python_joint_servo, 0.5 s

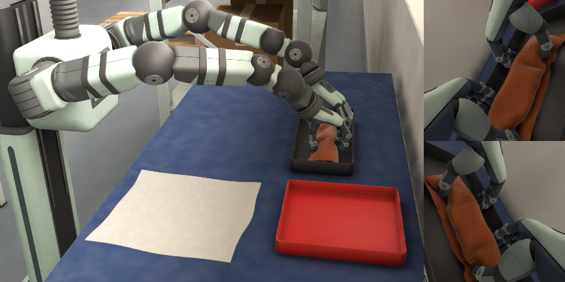R joints 110 3 40 43 22 -29 -43, 719 -60 27, 3 7 -100, 90 43 5, 44, tips 13 12 105, 18 68 105, 3 70 106, -10 67 102. L joints 113 -5 20 44 5 -31 -20, 721 41 27, 2 -6 -100, -92 39 -5, 55, tips 12 -6 104, 17 -73 105, 3 -73 106, -11 -73 102. Torso joints 573. Base. Camera 752 -1247 606, -23 87 -43, 97 24 -4
right.servo_j([1.917, 0.044, 0.696, 0.755, 0.387, -0.504, -0.751])
right.gripper.move(0.044)
right.move_thumb(0.013, 0.012, 0.105)
right.move_index(0.018, 0.068, 0.105)
right.move_middle(0.003, 0.070, 0.106)
right.move_ring(-0.010, 0.067, 0.102)
left.servo_j([1.967, -0.084, 0.352, 0.762, 0.084, -0.545, -0.340])
left.gripper.move(0.055)
left.move_thumb(0.012, -0.006, 0.104)
left.move_index(0.017, -0.073, 0.105)
left.move_middle(0.003, -0.073, 0.106)
left.move_ring(-0.011, -0.073, 0.102)
torso.move(0.573)
base.move(0.000, 0.000, 0.000)

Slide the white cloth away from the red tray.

right.servo_j([2.137, 0.152, 0.740, 1.100, 0.436, -0.434, -0.729])
right.gripper.move(0.054)
right.move_thumb(0.012, 0.006, 0.105)
right.move_index(0.018, 0.073, 0.105)
right.move_middle(0.003, 0.072, 0.106)
right.move_ring(-0.010, 0.073, 0.102)
left.servo_j([2.240, 0.031, 0.361, 1.156, 0.021, -0.474, -0.403])
